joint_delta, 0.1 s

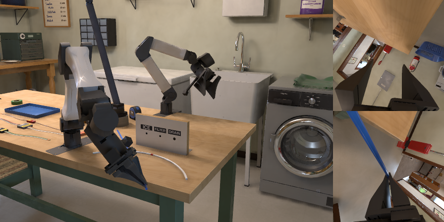R joints -26 32 90 24 63 31, 542 -432 855, 66 18 -73, 52 59 61, 5. L joints -45 -34 143 38 36 -28, 286 350 920, 80 -34 -49, 18 92 -34, 75. Camera 1026 -972 1239, -58 77 -26, 80 61 0

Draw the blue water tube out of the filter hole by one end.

R561500498524500455495
